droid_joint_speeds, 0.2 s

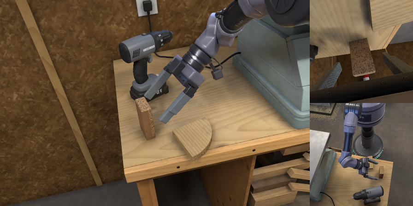R joints -1 81 46 26 87 30, 616 200 89, -13 75 -65, -98 -18 0, 110. Torso joints 280. Camera 79 255 508, 79 -8 -60, -18 -98 -11

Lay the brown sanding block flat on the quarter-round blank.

[-0.15, 0.22, -0.20, 0.09, -0.09, 0.07, 0.37, 0.000]
